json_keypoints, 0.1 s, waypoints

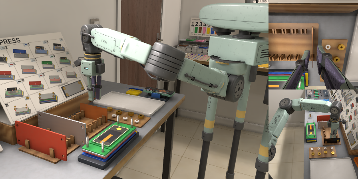R 620 -322 962, 0 0 -100, -87 -49 0, 18. Base. Camera 1034 572 1306, -54 -78 -31, -83 56 3
{"arm": {"points": [619.5, -321.2, 1081.8, 636.1, -312.4, 961.8, 603.2, -330.9, 961.8]}, "base": [0.0, 0.0, 0.000]}

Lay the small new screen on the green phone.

{"arm": {"points": [619.8, -320.1, 1076.8, 636.4, -311.4, 956.8, 603.4, -329.9, 956.8]}, "base": [-0.1, 0.1, 0.001]}
